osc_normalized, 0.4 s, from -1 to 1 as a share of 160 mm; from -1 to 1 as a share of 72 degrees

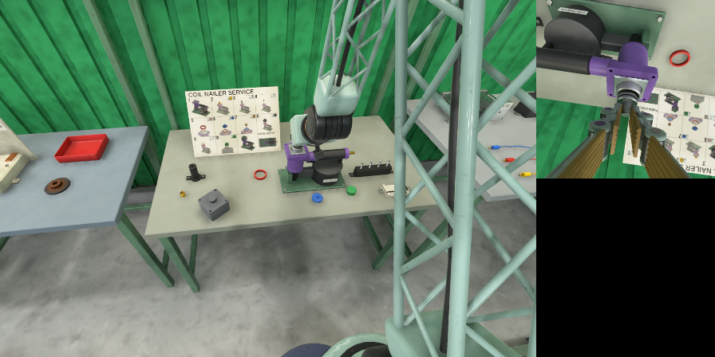R 773 -9 247, 73 -1 -69, 1 100 -1, 15. Camera 59 200 815, 67 -9 -73, -13 -99 0

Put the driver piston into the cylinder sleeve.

[-0.004, 0.000, -0.057, 0.000, 0.000, 0.000, 0.92]
